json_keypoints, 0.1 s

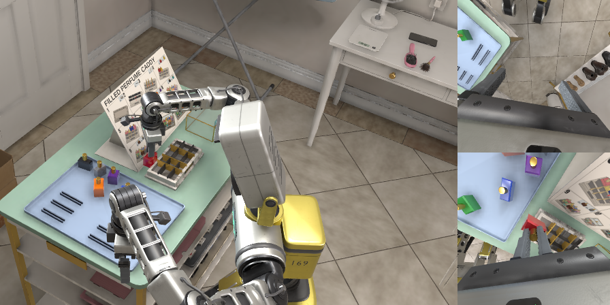R 358 -436 916, 1 0 -100, 27 -96 0, 15. L 380 136 1107, 0 0 -100, 0 100 0, 110. Base. Camera 297 901 2207, -11 -72 -69, -99 4 12
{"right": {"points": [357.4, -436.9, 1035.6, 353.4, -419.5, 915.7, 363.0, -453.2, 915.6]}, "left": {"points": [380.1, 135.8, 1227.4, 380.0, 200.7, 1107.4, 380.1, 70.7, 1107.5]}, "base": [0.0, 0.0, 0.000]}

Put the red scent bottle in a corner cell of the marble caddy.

{"right": {"points": [337.5, -470.0, 1023.9, 334.2, -460.3, 904.0, 339.9, -479.6, 903.9]}, "left": {"points": [380.2, 135.8, 1227.3, 380.1, 200.8, 1107.3, 380.3, 70.8, 1107.3]}, "base": [-0.1, 0.0, 0.000]}
